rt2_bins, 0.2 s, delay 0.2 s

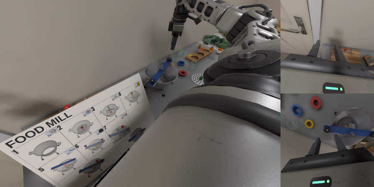R 364 -608 231, 0 0 -100, -52 85 0, 46. L 493 280 328, 80 -17 -58, -21 -98 1, 46. Base. Head -46 52. Camera 92 -54 525, 43 -44 -79, -72 -70 0

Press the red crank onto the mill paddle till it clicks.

0 128 142 126 130 128 171 153 128 128 128 128 128 128 149 128 128 128 128 128
